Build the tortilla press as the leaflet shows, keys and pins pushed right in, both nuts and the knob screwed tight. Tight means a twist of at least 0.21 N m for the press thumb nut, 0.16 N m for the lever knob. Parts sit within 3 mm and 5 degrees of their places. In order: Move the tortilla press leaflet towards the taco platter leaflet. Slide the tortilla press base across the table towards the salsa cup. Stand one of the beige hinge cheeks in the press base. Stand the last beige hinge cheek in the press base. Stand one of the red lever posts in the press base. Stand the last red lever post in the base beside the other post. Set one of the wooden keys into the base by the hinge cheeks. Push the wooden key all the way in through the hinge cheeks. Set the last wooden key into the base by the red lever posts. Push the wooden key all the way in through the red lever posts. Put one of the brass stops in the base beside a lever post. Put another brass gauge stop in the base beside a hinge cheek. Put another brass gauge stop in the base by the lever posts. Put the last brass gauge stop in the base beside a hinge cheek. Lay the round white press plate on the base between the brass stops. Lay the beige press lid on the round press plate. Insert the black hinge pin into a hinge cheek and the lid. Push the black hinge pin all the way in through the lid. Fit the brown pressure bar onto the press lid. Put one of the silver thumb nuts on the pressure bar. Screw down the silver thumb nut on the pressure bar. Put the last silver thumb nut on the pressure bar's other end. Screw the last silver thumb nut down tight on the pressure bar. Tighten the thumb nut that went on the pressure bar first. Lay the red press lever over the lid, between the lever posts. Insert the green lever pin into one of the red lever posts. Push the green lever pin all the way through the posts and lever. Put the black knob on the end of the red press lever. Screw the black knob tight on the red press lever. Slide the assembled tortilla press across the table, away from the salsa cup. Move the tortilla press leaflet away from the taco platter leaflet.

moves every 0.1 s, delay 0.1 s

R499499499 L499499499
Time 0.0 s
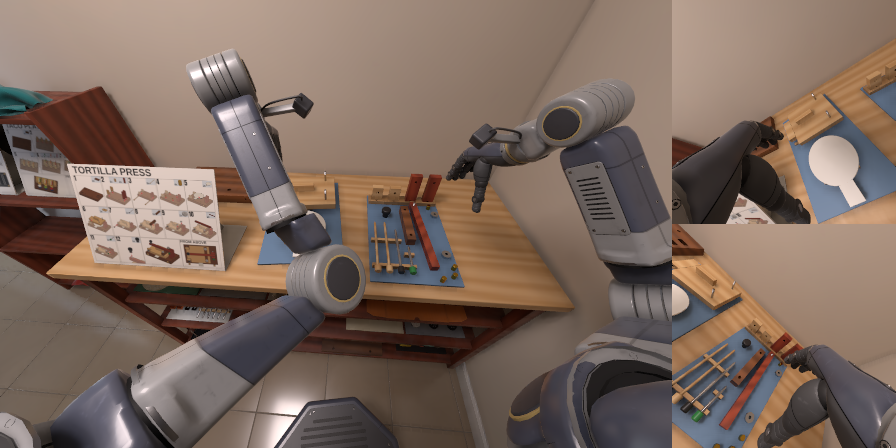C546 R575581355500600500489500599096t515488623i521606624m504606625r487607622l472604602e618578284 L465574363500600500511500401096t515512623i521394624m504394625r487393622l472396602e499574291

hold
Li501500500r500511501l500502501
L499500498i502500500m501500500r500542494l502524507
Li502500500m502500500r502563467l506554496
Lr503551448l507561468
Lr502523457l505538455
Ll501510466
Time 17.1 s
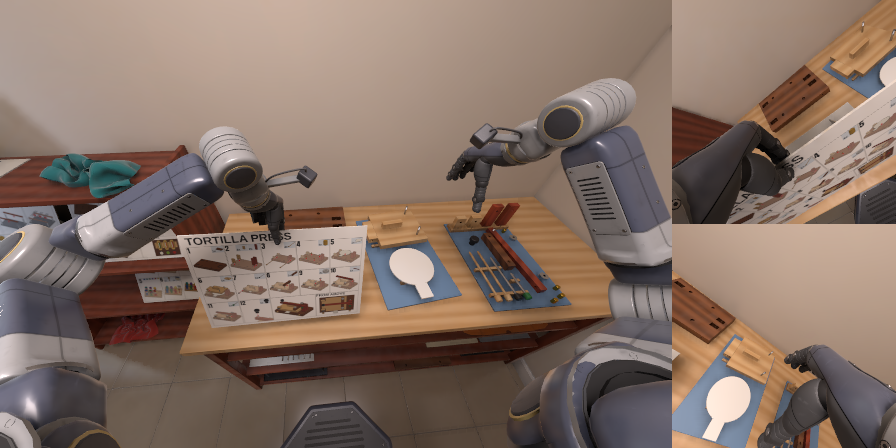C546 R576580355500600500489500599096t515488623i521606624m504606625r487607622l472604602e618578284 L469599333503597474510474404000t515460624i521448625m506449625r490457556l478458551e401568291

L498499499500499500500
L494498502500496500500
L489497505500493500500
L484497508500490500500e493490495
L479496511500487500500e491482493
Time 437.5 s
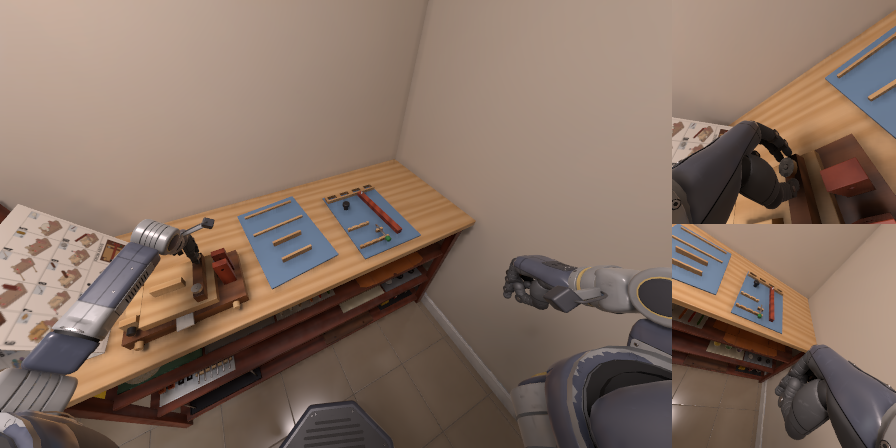C546 R594611307500600499489501599000t521544580i517548624m506544575r490540566l478538559e602620234 L389647354500600500560500420029t515476624i524432626m506431625r490460566l479461559e391603255

Lt500496500m500505500
Lt500496500
Lt500495499i499505499m500503499
Lt501484495i498510496m500508496r500500497l500500498
Lt502475491i498514495m499512494l501500497
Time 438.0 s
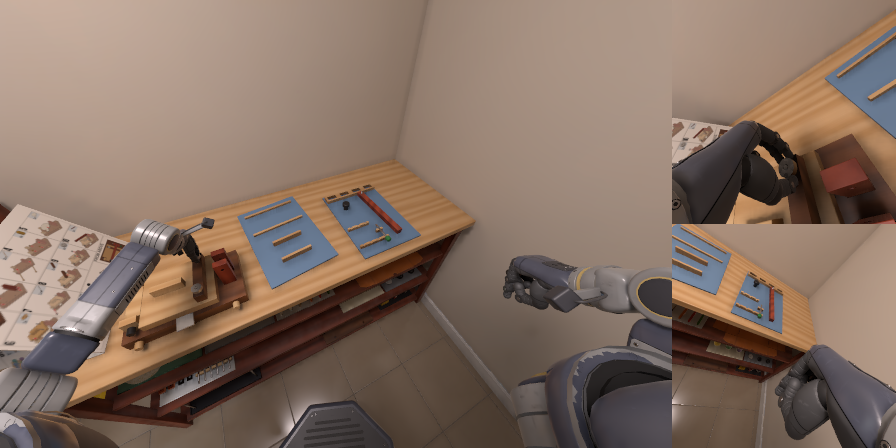C546 R594611307500600499489501599000t521544580i517548624m506544575r490540566l478538559e602620234 L389647354500600500560500420021t515472624i524436626m506435625r490460566l479461559e391603254

L500499498500501500500t502480493i498512496m499510496r500500497
L500499498500502500500m500510496r500500497l501499498
L500499499500500500500t501481494r500500497l501500498
Lt501483495r500500497l500500498
L500499499501499500500t500484495i499510497m499509497r500500497l500500498
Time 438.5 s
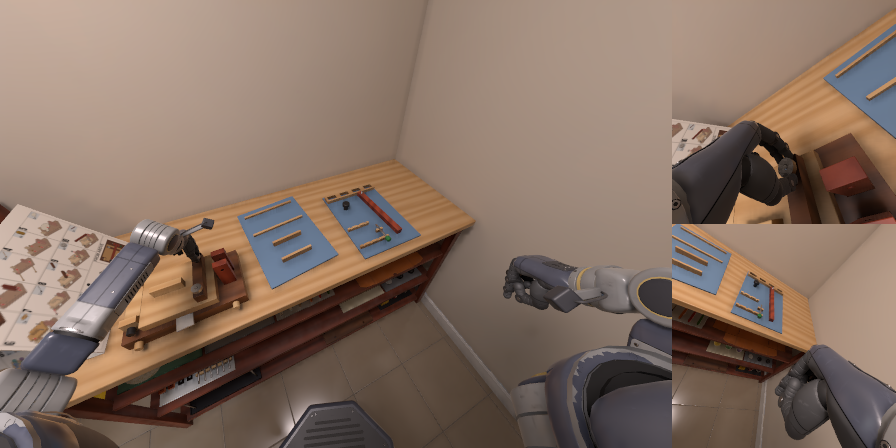C546 R594611307500600499489501599000t521544580i517548624m506544575r490540566l478538559e602620234 L389647354500600500559500419019t516470624i523437625m507436625r490460561l479460555e391603254

Lt500487496i499509498m499507498l500500498
Lt500488497i499508498m499506498r500499497l500499498
Lt500490497i499507498m500506498l500499498
hold
Lt500485496i499509497m500508497r499499499l500499499
L500499499t501482495i498510497m500509497
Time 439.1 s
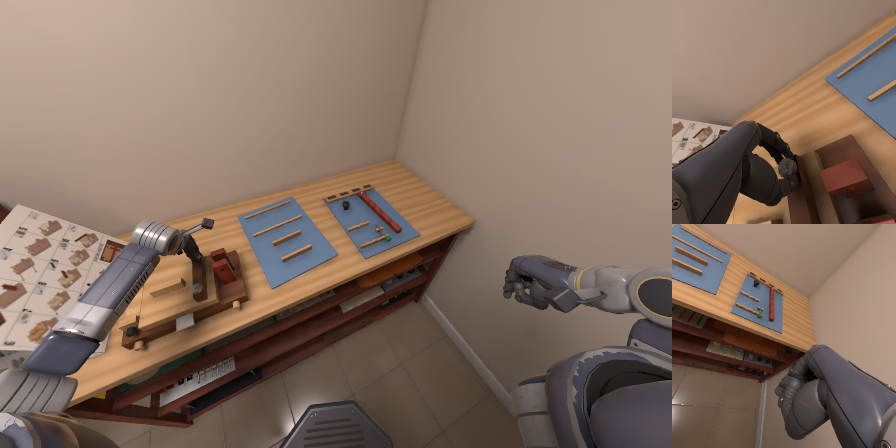C546 R594611307500600499489501599000t521544580i517548624m506544575r490540566l478538559e602620234 L389647354500600501559501420019t516471624i524438625m506436625r490458557l478459551e391604254

L499499499t501480493i498511496m500510496r499499499
Lt501479493i498512496m500511496r500498499
L499499500t501480494i498511497m499510497
L498499500t500481494
Lt500482494i498509497m499508496
Lt500487497i499506498m500506498
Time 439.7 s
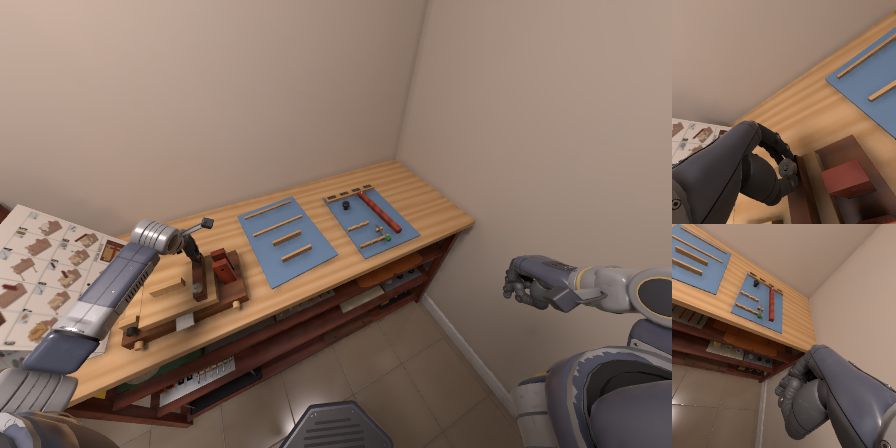C546 R594611307500600499489501599000t521544580i517548624m506544575r490540566l478538559e602620234 L389647354500600501559501420018t516471624i524439626m506437625r490457556l478459551e391603254

Lt500496499i500502499m500502499
Lt500501500i500499500m500499500
Lt500501500i500498500m500498500
Lt500502500i500497500m500497500
Lt500503500i500496500m500496500
Lt499505500i500493500m500494500r500502503l500501501
Lr500501503l500502505
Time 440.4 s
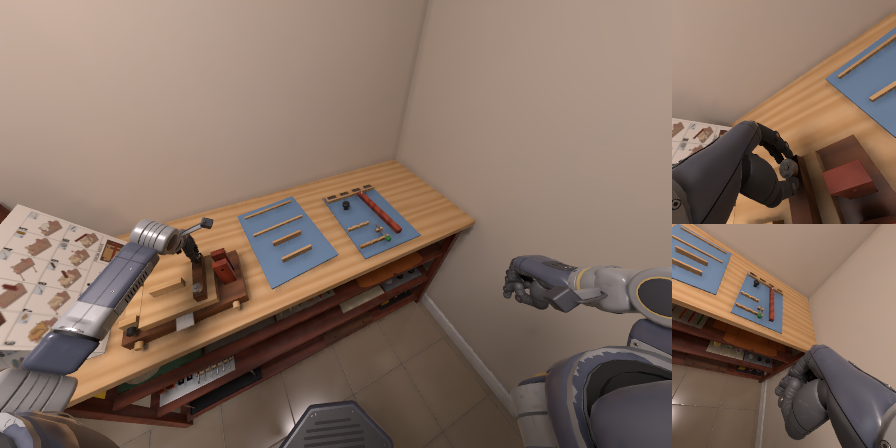C546 R594611307500600499489501599000t521544580i517548624m506544575r490540566l478538559e602620234 L388647354500600501559501420029t516477624i524433626m506432625r490457556l478459551e391603254

Lt499501500r500502506l500501504
Lr500501504l500501503
Ll501500502
L501499499499501500500t500499500r500500502
Lr500500502l500500502
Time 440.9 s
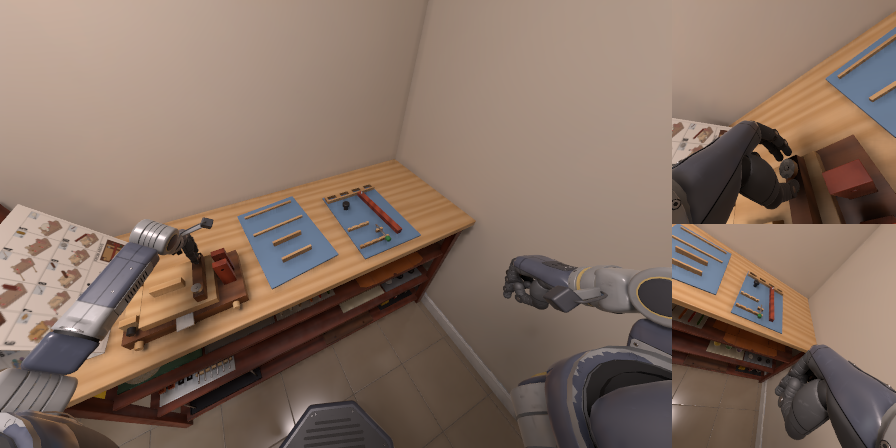C546 R594611307500600499489501599000t521544580i517548624m506544575r490540566l478538559e602620234 L389647354500600500559500419033t515478624i524429626m506429625r490459562l479460557e391603255

Lr500500502l500500502
L500500499501499500500r500500502
Lr500500502l501500501
L500499499500499500500l501500501
L500499499r500501501
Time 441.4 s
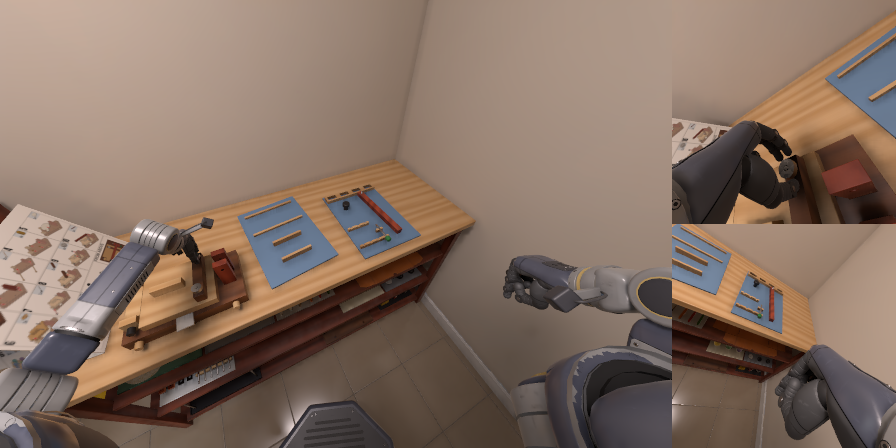C546 R594611307500600499489501599000t521544580i517548624m506544575r490540566l478538559e602620234 L389647354500600500560500420033t515477624i524429626m506429625r490459565l479461559e391603255

hold
Lt500501500i500499500m500499500
L501500498
L501500497500502500500t500499500i499500500m501500500
L500499498500510500500t500499500i500501500m500501500
L500499499500517500500m500501500e494494492
L499499499500513500500
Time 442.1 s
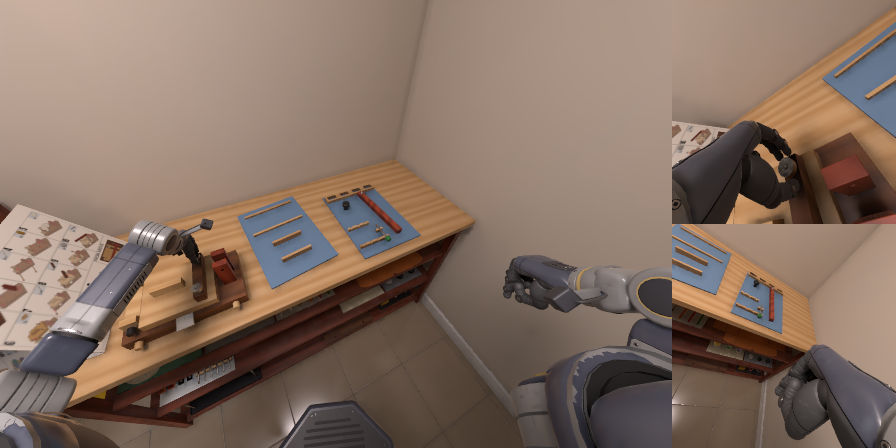C546 R594611307500600499489501599000t521544580i517548624m506544575r490540566l478538559e602620234 L389647354500600500551500414033t515477624i524429626m506429625r490460566l479461559e390602252

hold
hold
Lt500499500i500501500m500501500
hold
Lt500496500i500505500m500504500
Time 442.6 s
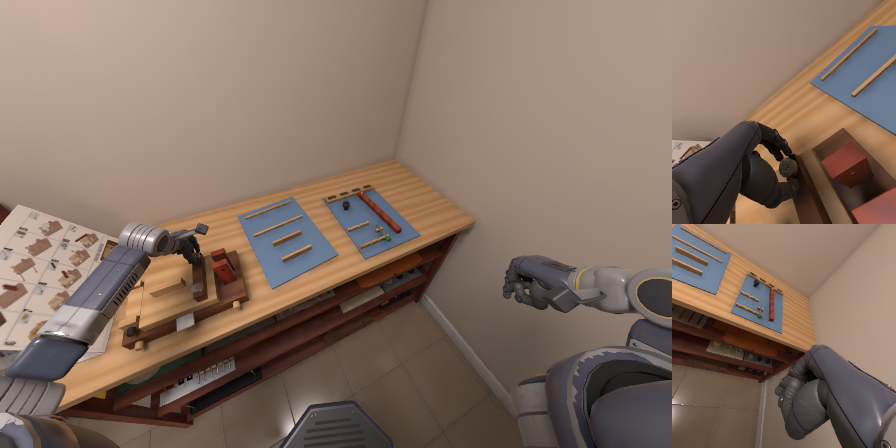C546 R594611307500600499489501599000t521544580i517548624m506544575r490540566l478538559e602620234 L389647354500600500545500410031t515476624i524430626m506430625r490460566l479461559e390602252

Lt500495500i500506500m500505500
Lt500495500m500505500
Lt500497499i499502499m500501499
Lt501487496i499506498m500505498r500499498l500500499
Lt502478492i498510496m500509496r500500497l500500497
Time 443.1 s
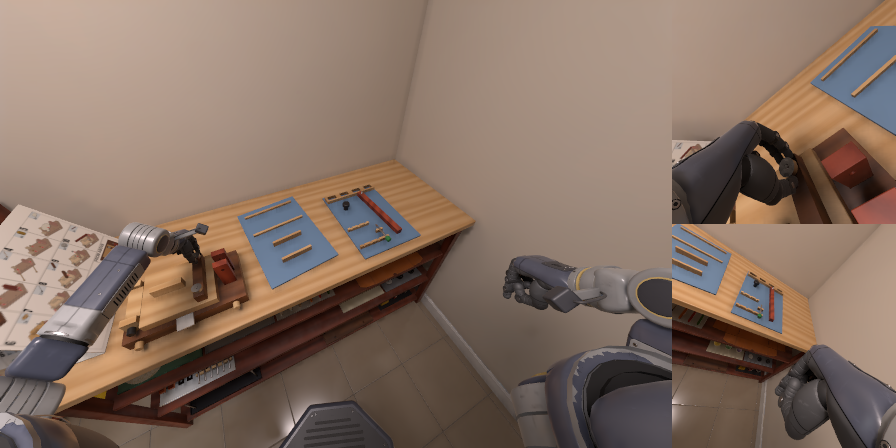C546 R594611307500600499489501599000t521544580i517548624m506544575r490540566l478538559e602620234 L389647354500600500545500411023t515473624i524435625m506435625r490460566l479461559e390602252

L500499499t503471489i498514495m499512495r500500497
L500499499501501500500t503471489i498515495m499512495r500500497
L500499499500502500500t504470488i498516495m499513494r500500497l501499498
L500499499500500500500t504471489m500512495r500500497l501499498
Lt504479493i498512497m500509497r500500497l500499498
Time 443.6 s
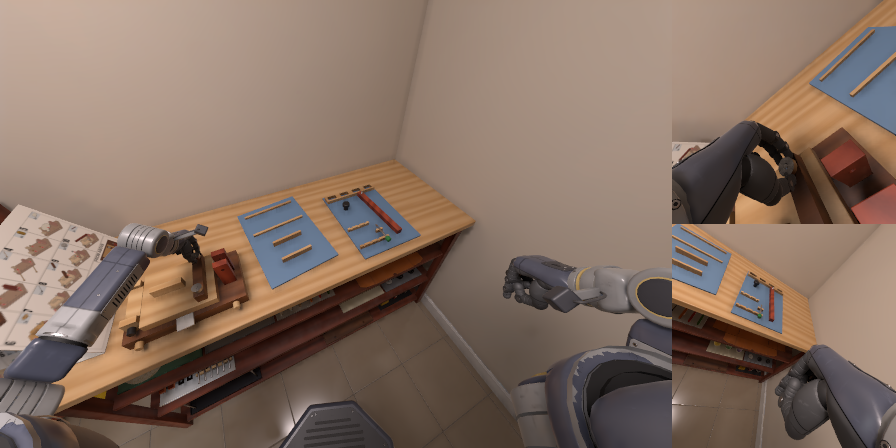C546 R594611307500600499489501599000t521544580i517548624m506544575r490540566l478538559e602620234 L389647354500600500544500410018t514470624i524436625m505437624r490460561l479460555e390602252

L501499499500499500500t503485496i499508498m500505498r500500497l500500498
Lt503488497i499506498m500504499l500500498
Lt502490498i499505499m500503499r500499498l500500498
L500499499t502492498l500499498
Lt502490497i499506498
Lt502486496i499508497m500505498r499499499l500499499
L500500500t502485496m500506498
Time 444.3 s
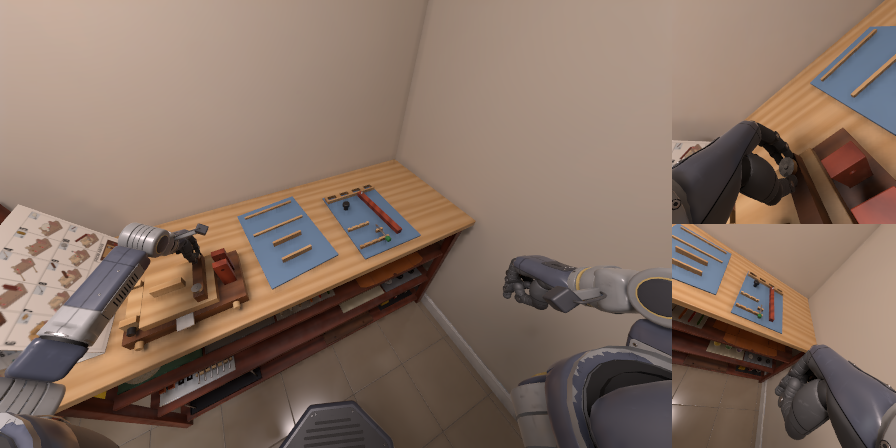C546 R594611307500600499489501599000t521544580i517548624m506544575r490540566l478538559e602620234 L389647354500600500544500410020t515471624i524436625m506436625r490458557l478458551e390602252

Lt502481494i498510497m500508497r499499499
Lt503478493i498511497m500509496r500498499
L500499500
Lt504477492i499512496m500509496
Lt504479494i499511497m500508497
Lt503483496i499508498m500506498
L500499500t501494498i499503499m500502499
Lt500501500i499499500m500499500
Lt500502500i499498500m500498500
Lt500502500i500496500m500496500
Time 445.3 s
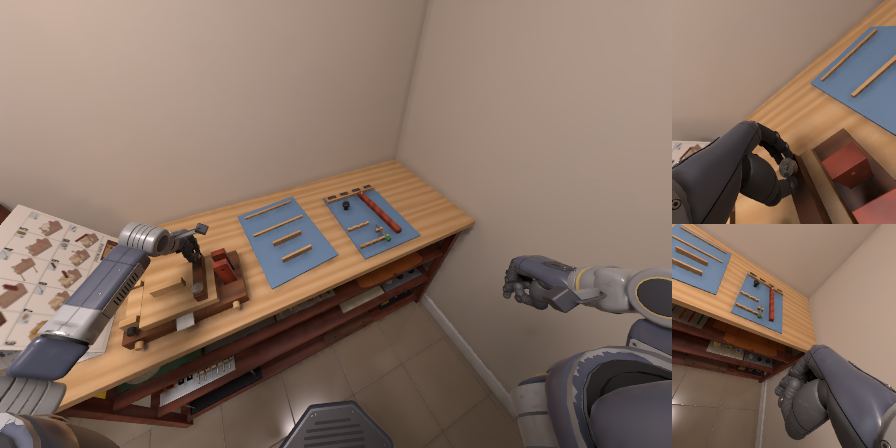C546 R594611307500600499489501599000t521544580i517548624m506544575r490540566l478538559e602620234 L388647354500600500544500410023t514474624i523436625m506436624r490457556l478458551e390602252

Lt500503500i500495500m500496500
Lt501503500i500495500m500496501r500502504l500502504
Lm500497501r500501503l500501503
Lr500502507l501502506
Lm500498500r500501504l500500503
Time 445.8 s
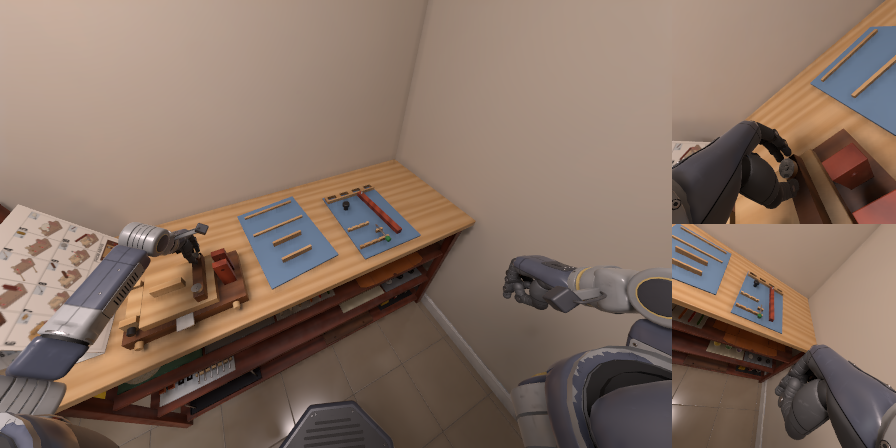C546 R594611307500600499489501599000t521544580i517548624m506544575r490540566l478538559e602620234 L388647354500600500544500410032t515477624i523430625m506431625r490458559l478460554e390602252

Lr500500504l500500503
L500500499500501500500r500500502l500500502
Lr500500502
Lr500500502
L500499499500499500500r500500502l501500501
Lr500501501
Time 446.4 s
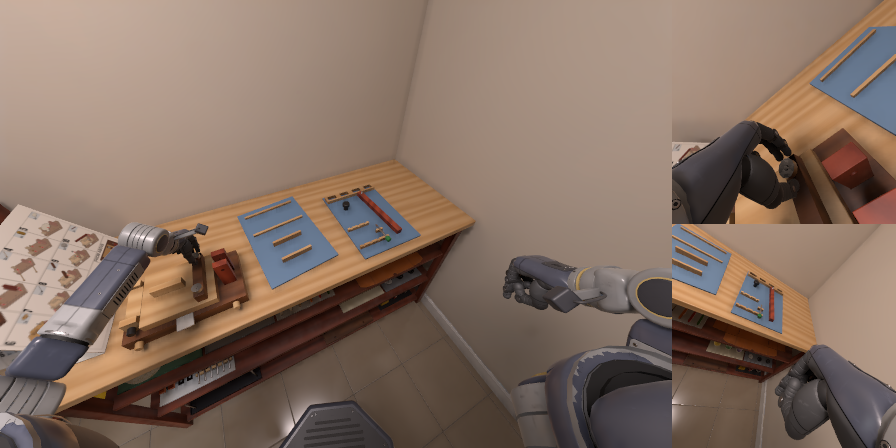C546 R594611307500600499489501599000t521544580i517548624m506544575r490540566l478538559e602620234 L388647354500600500544500410033t515477624i523430625m506429625r490459565l478460558e390602252

hold
Ll500501501
hold
L500498499
L501491499
L501483499t500501500i500499500m500499500
L500477498
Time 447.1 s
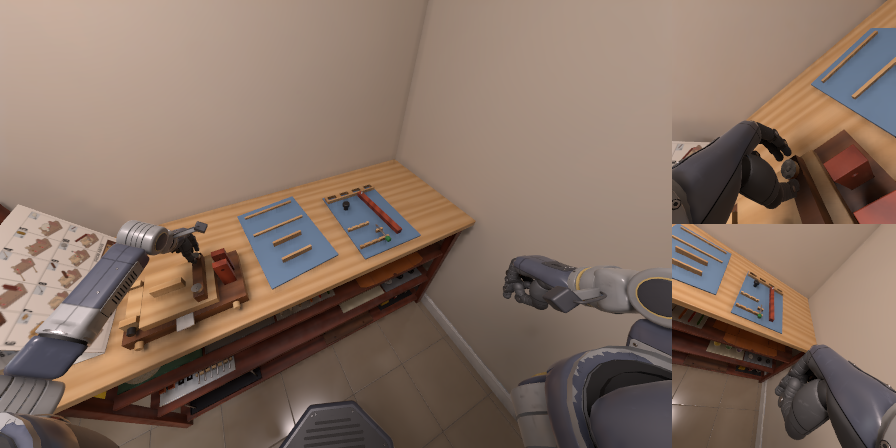C546 R594611307500600499489501599000t521544580i517548624m506544575r490540566l478538559e602620234 L388644354500600500544500410033t515478624i523429625m506429625r490460566l479461560e389601252

L500474498e493487503
L500477499e493487503
L500483499
L500490499
hold
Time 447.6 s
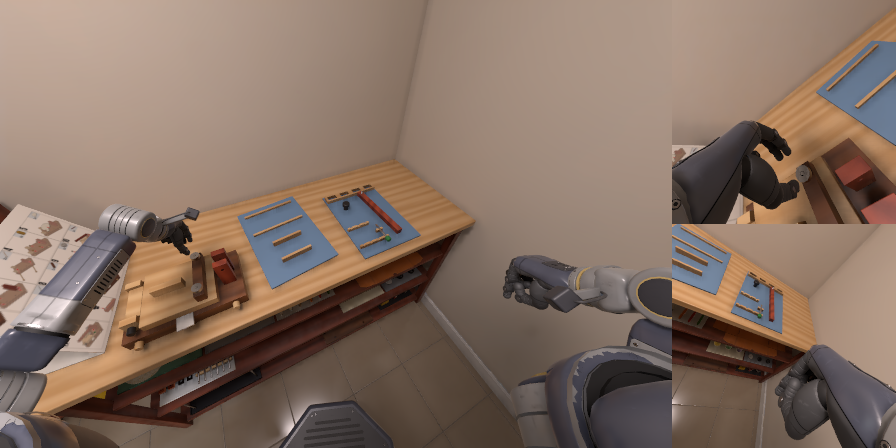C546 R594611307500600499489501599000t521544580i517548624m506544575r490540566l478538559e602620234 L388633354500600500544500410035t515478624i523429625m506428625r490460566l479461560e387596254

L501499499
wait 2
B503497494
B508490483
B515483471
B520476460
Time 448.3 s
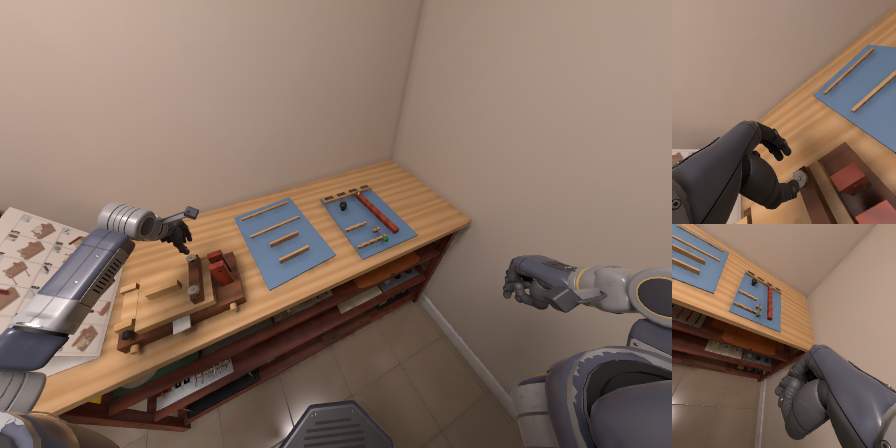C546 R595611308501600500489500599000t521544580i517548624m506544575r490540566l478538559e605620236 L389633355500600500544500410035t515478624i523429625m506428625r490460566l479461560e390596258

B524470449
B528465441
B532461434
B534457429
B534455425
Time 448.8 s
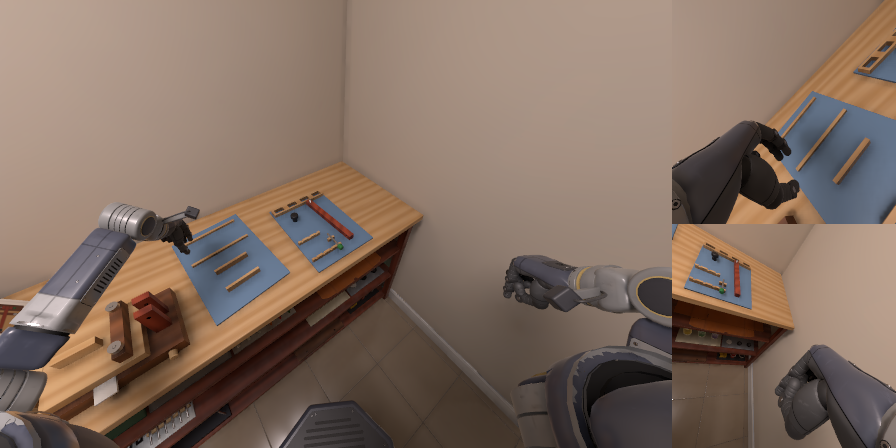C546 R594611307500600499489501599000t521544580i517548624m506544575r490540566l478538559e605620234 L389633354500600500544500410035t515478624i523429625m506428625r490460566l479461560e390596259

B535455424
B535455424
B534456427
B532459432
B529464438
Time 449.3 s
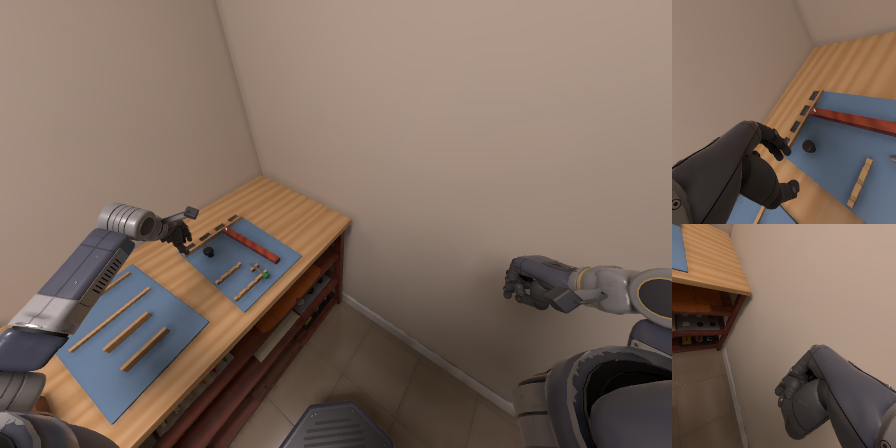C546 R594611307500600499489501599000t521544580i517548624m506544575r490540566l478538559e604620233 L389633354500600500544500410035t515478624i523429625m506428625r490460566l479461560e389596258

B525469446
B521474456
B516480467
B511487478
B505495490
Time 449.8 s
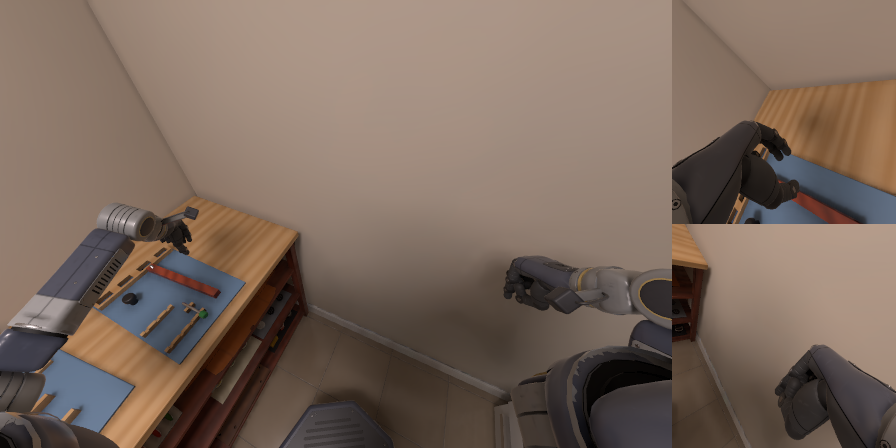C546 R594611306500600499489501599000t521544580i517548624m506544575r490540566l478538559e601620233 L388633353499600500544500410035t515478624i523429625m506428625r490460566l479461560e386596254

hold
hold
hold
hold
hold
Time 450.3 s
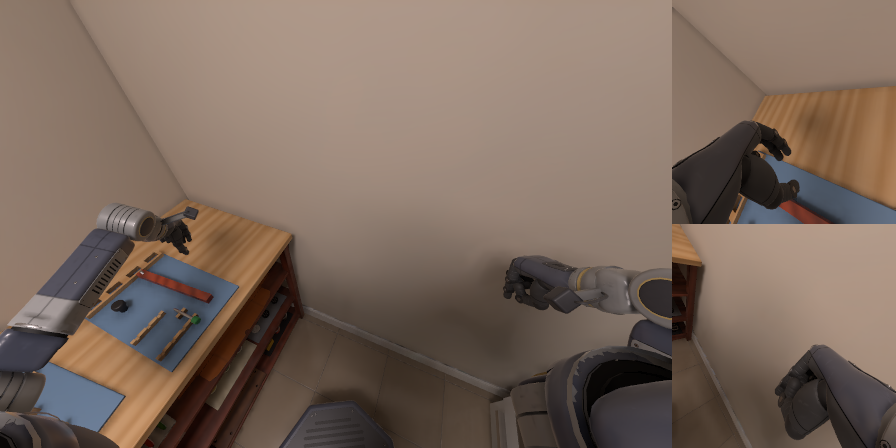C546 R594611307500600500489500599000t521544580i517548624m506544575r490540566l478538559e603620235 L389633354500600500544500410035t515478624i523429625m506428625r490460566l479461560e387596254

hold
hold
hold
L493505495500505500500
L486513492500512500500
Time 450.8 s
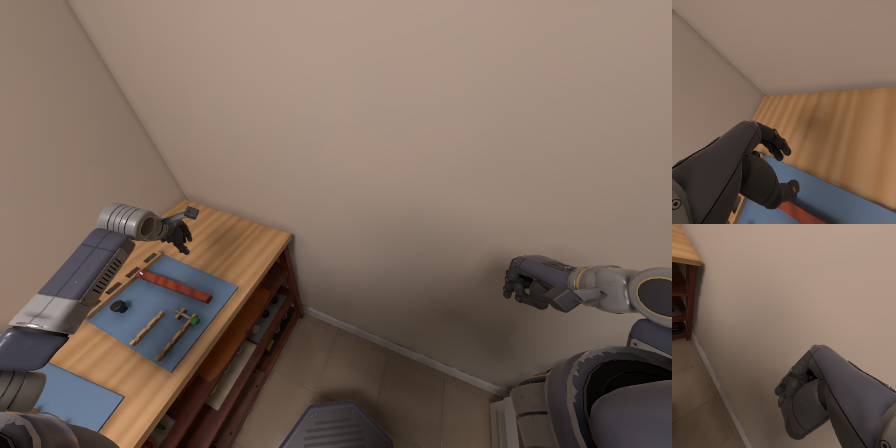C546 R594611307500600499489501599000t521544580i517548624m506544575r490540566l478538559e602620234 L388633354500600500543500410035t515478624i523429625m506428625r490460566l479461560e386596253

L478521488500518500500
L474527484500523500500
L471532483501527500500
L470535483501528500500
L472534485500526500500
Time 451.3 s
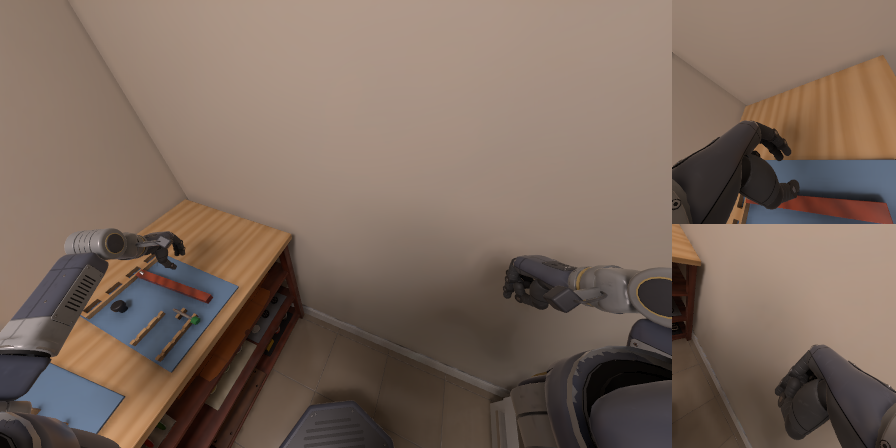C546 R594611307500600499489501599000t521544580i517548624m506544575r490540566l478538559e602620235 L375648347500600500504500400035t515478624i523429625m506428625r490460566l479461560e387600244

L477530487500524500500
L484523490501518500500
L490515493501512500500
L496506496501507501500
L499501498
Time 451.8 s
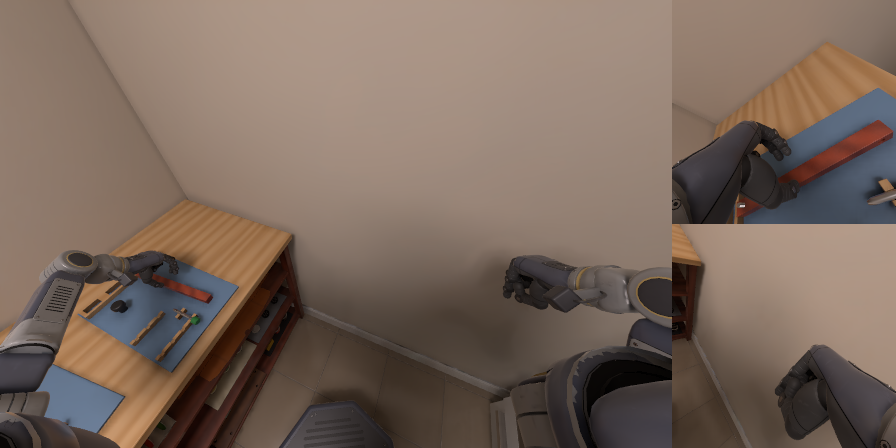C546 R594611307500600499489501599000t521544580i517548624m506544575r490540566l478538559e602620234 L366661341501600500471501404035t515478624i523429625m506428625r490460566l479461560e389602248

hold
hold
L499508499499499500500
L499517499
L499519499499500500500e503502507
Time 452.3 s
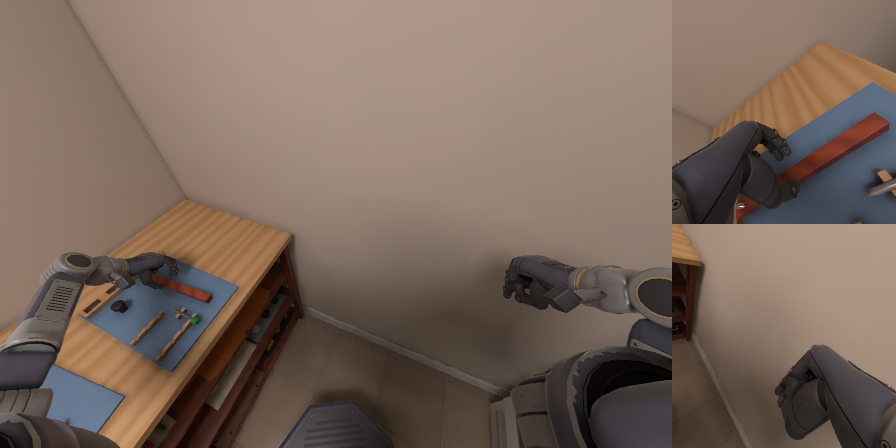C546 R594611307500600499489501599000t521544580i517548624m506544575r490540566l478538559e602620235 L365664341500600500471500404035t515478624i523429625m506428625r490460566l479461560e390603250

L500516499e502501505
L500509499
L501503499
hold
Lt500495500i500504500m500504500
